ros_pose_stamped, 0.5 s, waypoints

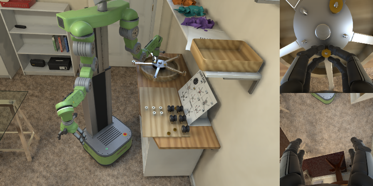R 325 -511 975, 0 0 -100, 86 52 0, 126, tips 18 -74 147, 18 74 147, -18 74 147, -18 -74 147. L 19 672 878, 0 0 -100, 59 -81 0, 8, tips 19 12 146, 18 -12 147, -18 -12 147, -18 12 146. Base. Camera 1054 -813 1978, -48 59 -65, 74 67 7
right_pose: {position: {x: 0.3251, y: -0.5105, z: 0.9755}, orientation: {x: -0.491, y: -0.871, z: 0.000, w: 0.000}}
right_gripper: {position: 0.1261}
right_thumb: {thumb_x: 0.0184, thumb_y: -0.0738, thumb_z: 0.1467}
right_index: {index_x: 0.0184, index_y: 0.0737, index_z: 0.1467}
right_middle: {middle_x: -0.0184, middle_y: 0.0737, middle_z: 0.1467}
right_ring: {ring_x: -0.0184, ring_y: -0.0737, ring_z: 0.1467}
left_pose: {position: {x: 0.0187, y: 0.6715, z: 0.8775}, orientation: {x: 0.951, y: 0.309, z: 0.002, w: 0.001}}
left_gripper: {position: 0.0079}
left_thumb: {thumb_x: 0.0186, thumb_y: 0.0121, thumb_z: 0.1465}
left_index: {index_x: 0.0184, index_y: -0.0118, index_z: 0.1467}
left_middle: {middle_x: -0.0184, middle_y: -0.0119, middle_z: 0.1468}
left_ring: {ring_x: -0.0184, ring_y: 0.0123, ring_z: 0.1464}
base: {forward: 0.0000, left: 0.0000, turn_left: 0.000}

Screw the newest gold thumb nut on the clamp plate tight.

right_pose: {position: {x: 0.3252, y: -0.5107, z: 0.9754}, orientation: {x: -0.491, y: -0.871, z: 0.000, w: 0.001}}
left_pose: {position: {x: 0.0186, y: 0.6711, z: 0.8750}, orientation: {x: 0.937, y: 0.348, z: 0.002, w: 0.001}}
left_gripper: {position: 0.0000}
left_thumb: {thumb_x: 0.0186, thumb_y: 0.0071, thumb_z: 0.1465}
left_index: {index_x: 0.0184, index_y: -0.0068, index_z: 0.1467}
left_middle: {middle_x: -0.0184, middle_y: -0.0059, middle_z: 0.1468}
left_ring: {ring_x: -0.0184, ring_y: 0.0073, ring_z: 0.1464}
